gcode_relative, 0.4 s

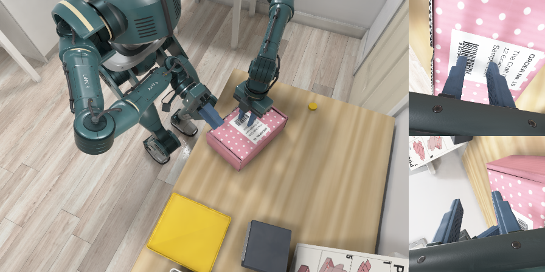R 449 -112 156, 91 -5 -42, -42 2 -91, 40. L 486 -9 94, -1 -16 -99, 100 -7 0, 28. Base. Camera 723 -426 865, -34 32 -88, 74 67 -4

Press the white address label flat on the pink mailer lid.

T1 G91 G1 X29.0 Y-55.9 Z7.9
T2 G91 G1 X-2.3 Y0.5 Z-8.9
